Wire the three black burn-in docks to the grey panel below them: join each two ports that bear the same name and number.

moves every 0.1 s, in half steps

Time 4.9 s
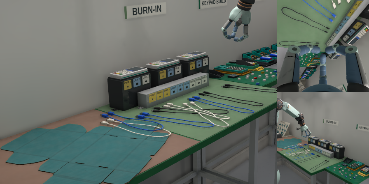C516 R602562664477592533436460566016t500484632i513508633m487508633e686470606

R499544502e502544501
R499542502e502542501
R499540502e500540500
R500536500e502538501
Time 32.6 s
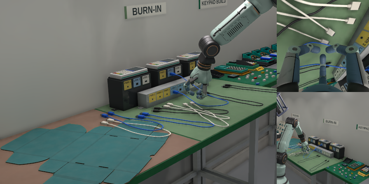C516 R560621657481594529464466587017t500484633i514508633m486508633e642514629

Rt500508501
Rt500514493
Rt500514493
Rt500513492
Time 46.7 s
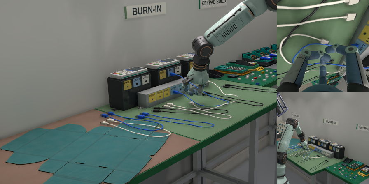C516 R559621657491594534476465591015t500514617i514508633m486508633e637517628

Rt500510489
Rt500509488
Rt500508489
R498502499t500505492
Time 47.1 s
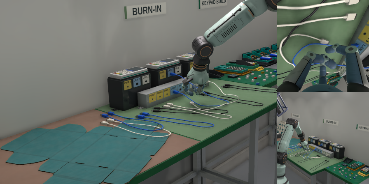C516 R559621657491594534476465591022t500526603i514508633m486508633e637517628

R496508494
R492516489t500501498
R490522484
R490526484t500501501
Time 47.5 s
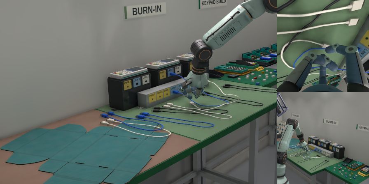C516 R557625654491594534476465591024t500527600i514508633m486508633e635519628

R493528488497500501500
R495528491
R499522497t500499498
R500518500
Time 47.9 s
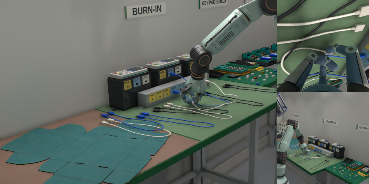C516 R556630653491594533476466591024t500527600i514508633m486508633e632521628

R500512500t500499498
R500508500
R501504503
R502502505t500500501
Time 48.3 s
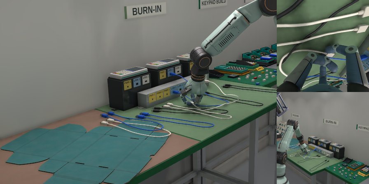C516 R556632653491594533476466591023t500527598i514508633m486508633e631522628

R502500505t500501501
R502500505t500501502
Rt500501502
Rt500500501
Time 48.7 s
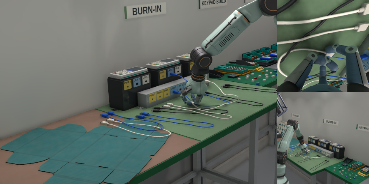C516 R556632654491594533476466591023t500528600i514508633m487507633e631522628

Rt500499498
Rt500499498
Rt500499498i495497501m505498501
Rt500500499i494497498m506497498
Ri492495494m509495494
Rt500500501i492495494m508495494
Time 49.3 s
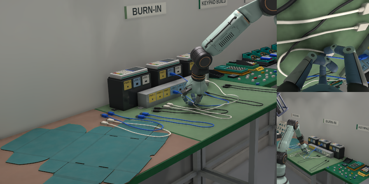C516 R556632654491594533476466591017t500527598i510505632m490505632e631522628

Ri491496493m509496493
Rt500501502i491498493m509498493
Rt500501502i493500495m507499495
Rm507500496
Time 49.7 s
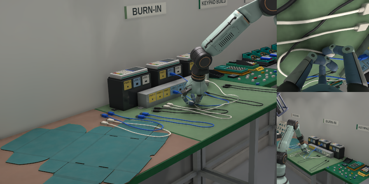C516 R556632654491594533476466591014t500528600i509502629m492502629e631522628

Rt500499498
Rt500499498
hold
hold
R500484500
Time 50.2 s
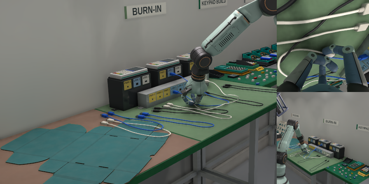C516 R556632654491594533476466591014t500527599i509502629m492502630e631522628

R500466500
R505440504501498498500
R513422515502494496500
R533422533500490496500
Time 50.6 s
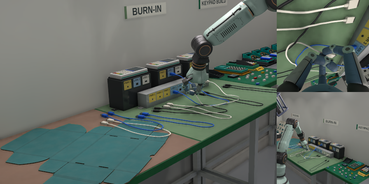C516 R558618656491594533473466590014t500527599i509502629m492503630e637517628

R550432553498488495500
R563456568498488495500
R570478575500488496500
R576490578501488494500
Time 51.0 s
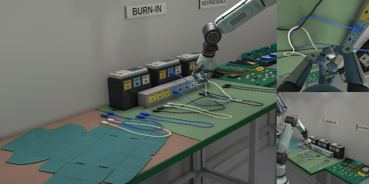C516 R573610671491595531463468587014t500527599i509502629m492503630e650511630

R577494576501488494500
R576494578501488494500
R578494579501488494500
R576496578503488495500
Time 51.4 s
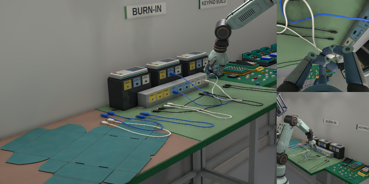C516 R589609687492595530454469583014t500527599i509502629m492503630e659508632

R574496577503488495500
R572494581501486494500
R566494584501486494500
R556494593503486493500
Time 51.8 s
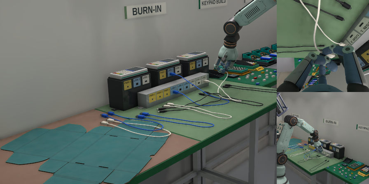C516 R604607705492595530445471578014t500527599i509502629m492503630e664507633

R540492598503488493500
R517490605503488495500
R496490607503488495500
R480494599503488495500
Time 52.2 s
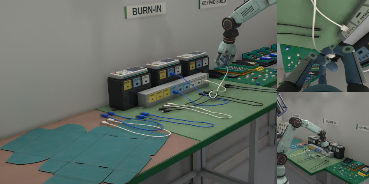C516 R607605727494595531437472572014t500527599i509502629m492503630e659511643

R472496593503488495500
R468502576504490497500
R472506560503494499500
R477508540
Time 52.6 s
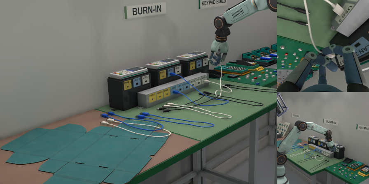C516 R601606743494595531432473568014t500527599i509502629m492503630e652520655

R483510521
R489506508
hold
hold
hold
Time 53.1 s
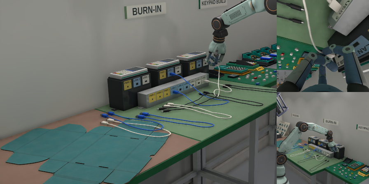C516 R599607745494595531432473568014t500527599i509502629m492503630e650523658

hold
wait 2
R491500509496496494500
R483502516494496488500
R483504516495498491500
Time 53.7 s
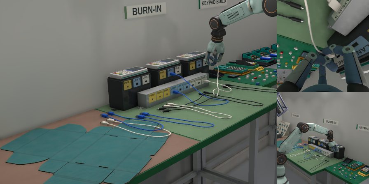C516 R597607746497596529429477567014t500527599i509502629m492503630e648526660

R488500512
R492498507
R495500506
R496500505
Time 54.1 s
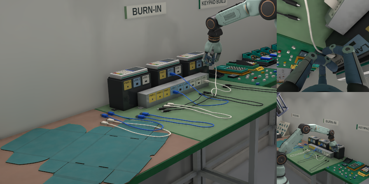C516 R595607748498596528429479567014t500527599i509502629m492502629e646529662

R496500505
hold
hold
hold
R496500505
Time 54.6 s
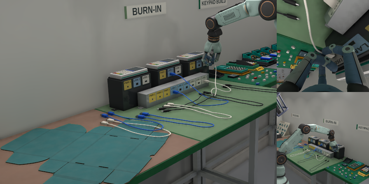C516 R595607749498596528429479567013t500527599i509501629m492501629e646529663

R491502509
R490502511497498505500
R490502513494498513500
R489500515492498516500
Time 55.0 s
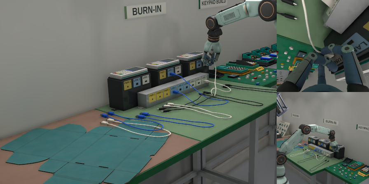C516 R594607750494596526429477567014t500527599i509498628m492498628e646530664

R486502516492498516500t500500499
R484502515494498517500
R483502516494500517500t500500501
R486500516495500511500
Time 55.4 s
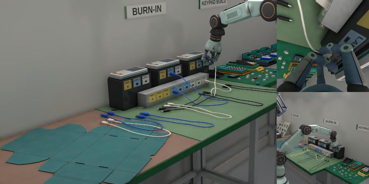C516 R593607751483596521432473568016t500527598i509494626m492493625e648531666

Rt500501502
Rt500501502i495506500m504506501
hold
hold
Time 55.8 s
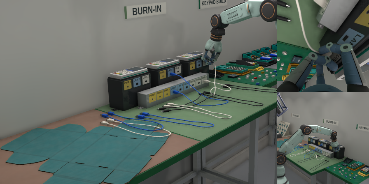C516 R592607751481596520432472568018t500528601i509492625m492492625e648531667

R487504509501500503500
R486504511505500504500
R484502515507500508500
R482502514507500508500
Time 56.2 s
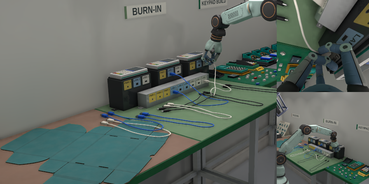C516 R591607752478595523433468567020t500528601i509490624m492490624e649530666

R482502516506500507500
R481502517506500505500
R481502517505500504500
hold
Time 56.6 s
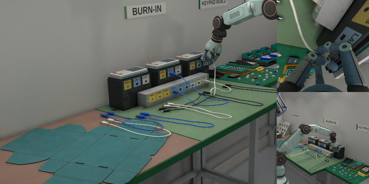C516 R590607753474593527434463565022t500528601i509489623m492489623e649529665

hold
Rt500498500
Rt500496503
R489502508t500495504
